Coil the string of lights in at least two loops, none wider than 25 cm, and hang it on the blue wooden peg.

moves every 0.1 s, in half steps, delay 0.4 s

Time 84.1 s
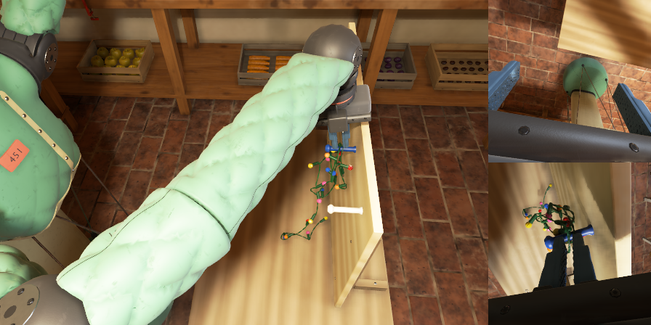C554 R541645364521598498598479492007e453588264 L498605454500600500492500400110e397549532

R498496498
R496494498
R496492498
R494484498500500496500
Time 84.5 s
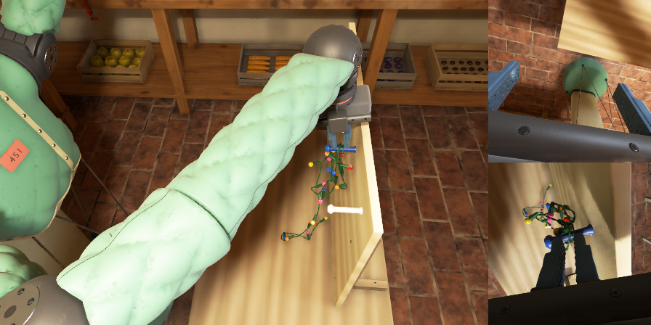C554 R542646364521598498598479492016e453588264 L498605454500600500492500400110e397549532

R490470499500500494503
R474460500499500490504
R456458501499500486500
R430466502499500484505
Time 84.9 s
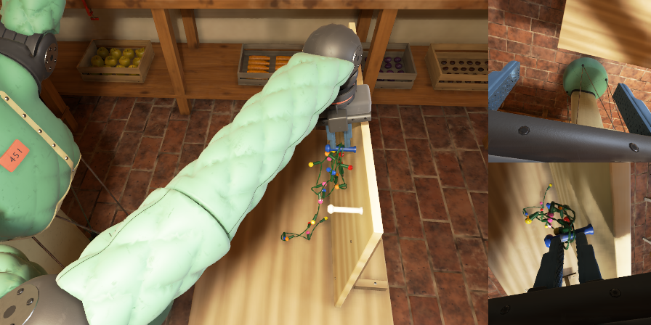C554 R541645364521598498598479492016e453588264 L498605454500600500492500400110e397549532

R402482504499500482500e470476468
R388504503501504482504e468480464
R392526501505514482500e474490468
R414556497513530485500e491512477
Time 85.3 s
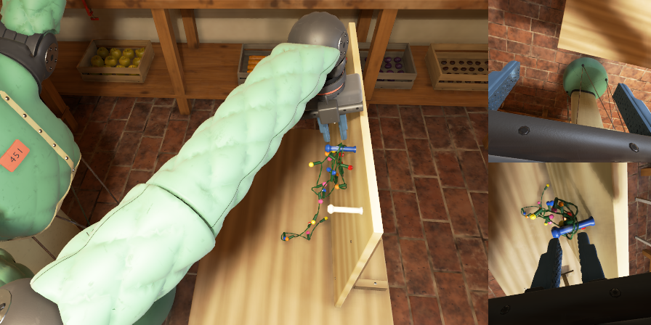C554 R536638364529596498595471492025e447582259 L498605454500600500492500400110e397549532

R437588494523550489500e505532482
R459612489530564492503e519550487
R469624486534570494500e525562486
R473626486536572494500e529574488
